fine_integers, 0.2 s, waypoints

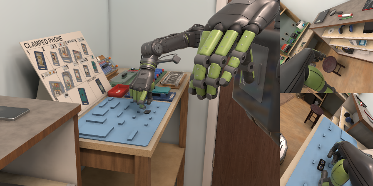R 375 -229 21, -1 0 -100, 40 92 0, 22, tips 16 21 106, 17 73 107, 6 43 74, -10 40 66, -21 39 60. L 296 369 277, 0 0 -100, -83 -55 -1, 96, tips 15 12 123, 21 -106 124, 4 -106 125, -13 -107 122, -28 -104 102. Base. Camera 439 792 388, -4 -96 -29, -100 4 1
37457,-22948,2095,-6343,-30629,7,2219,1637,2106,10624,1690,7305,10740,617,4345,7400,-952,3996,6557,-2122,3917,5952,29570,36929,27701,-27647,14801,-1,9600,1507,1198,12309,2108,-10566,12423,400,-10620,12530,-1252,-10690,12154,-2812,-10439,10221,0,0,0

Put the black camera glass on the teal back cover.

37039,-22752,1105,-6340,-30619,13,2238,1629,2101,10616,1709,7265,10728,616,4346,7410,-957,4004,6560,-2090,3929,5966,29565,36914,27705,-27645,14801,-1,9600,1507,1197,12309,2108,-10565,12424,400,-10619,12530,-1252,-10689,12154,-2812,-10439,10221,2,4,0
